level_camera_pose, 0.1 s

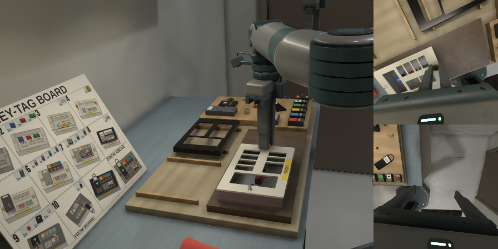R 466 253 1458, 0 100 0, 47 0 88, 128. L 169 388 845, 0 100 1, 58 -1 82, 18. Base. Camera 469, -3 36 93, 100 7 0
R616563614500600500547500588128 L542597461500600501558499582018 B500500500

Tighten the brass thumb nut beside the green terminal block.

R617563614500600500547500588128 L542597461500600500584500554000
